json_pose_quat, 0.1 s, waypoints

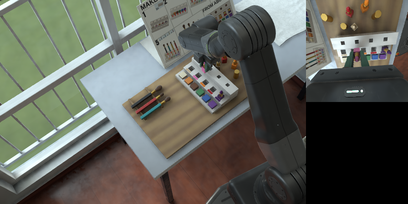R 596 -24 108, 0 0 -100, -98 -21 0, 19. Base. Camera -56 379 1251, 46 -12 -88, -42 -90 -10
{"arm": {"position": [0.596, -0.024, 0.108], "rotation": [0.003, 0.779, -0.628, 0.000], "gripper": 0.019}, "base": [0.000, 0.000, 0.000]}

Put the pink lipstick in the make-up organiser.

{"arm": {"position": [0.604, -0.011, 0.101], "rotation": [-0.001, 0.773, -0.635, 0.000], "gripper": 0.000}}
